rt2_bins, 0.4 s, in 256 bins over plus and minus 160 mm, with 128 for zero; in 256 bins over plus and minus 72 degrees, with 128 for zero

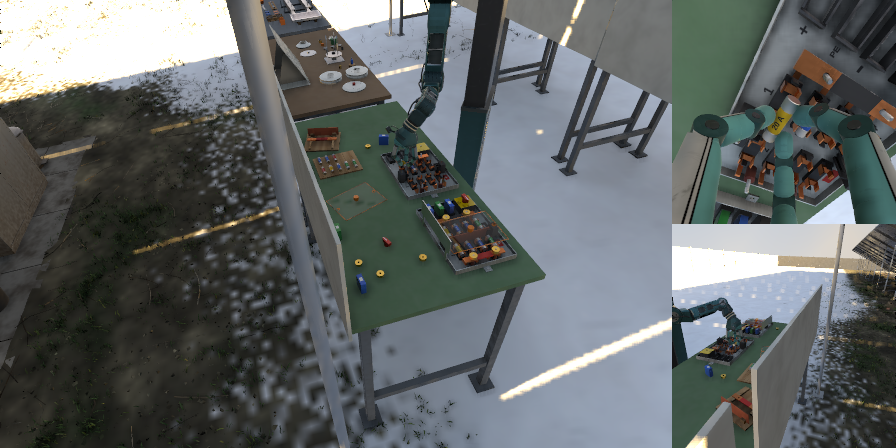R 97 375 919, 1 0 -100, -78 -62 -1, 20, tips 0 -18 153, 16 9 152, -16 9 152. Base. Camera -262 1710 1890, 35 -64 -69, -91 -40 -9

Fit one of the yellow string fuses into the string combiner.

0 127 127 118 129 128 127 246 128 128 128 128 128 128 128 128 128 128 128 128
